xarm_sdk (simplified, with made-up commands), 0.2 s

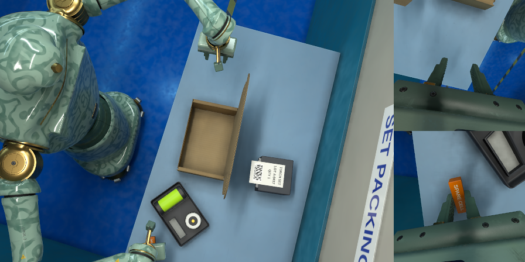R 484 -425 31, 0 -1 -100, 96 29 0, 21. L 563 228 182, 1 0 -100, -100 0 -1, 48. Base. Camera 608 -219 1241, -5 18 -98, 98 21 -1
right.set_servo_cartesian([484.0, -425.2, 30.8, -180.0, 0.4, 106.9])
right.set_gripper_position(164)
left.set_servo_cartesian([563.2, 228.3, 182.0, -179.6, -0.1, -89.8])
left.set_gripper_position(369)
base.move(0.0, 0.0, 0.0)

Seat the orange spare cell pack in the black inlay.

right.set_servo_cartesian([485.8, -421.9, 62.2, -179.9, 0.4, 107.9])
right.set_gripper_position(133)
left.set_servo_cartesian([563.0, 228.5, 182.1, -179.5, -0.1, -89.8])
